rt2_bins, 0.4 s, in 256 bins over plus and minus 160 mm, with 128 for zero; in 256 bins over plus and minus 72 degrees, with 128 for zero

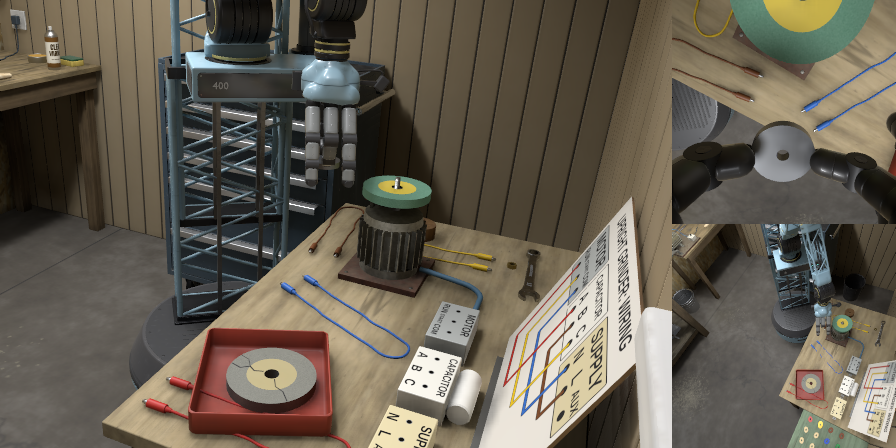R 598 77 221, 2 -1 -100, 98 -19 2, 43, tips 0 -35 159, 30 95 176, 0 31 161, -30 95 176. Base. Camera 1642 -234 575, -87 28 -40, 28 96 7

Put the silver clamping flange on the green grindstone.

0 139 170 130 128 128 156 209 128 128 128 128 128 128 128 128 128 128 128 128 128 128 128
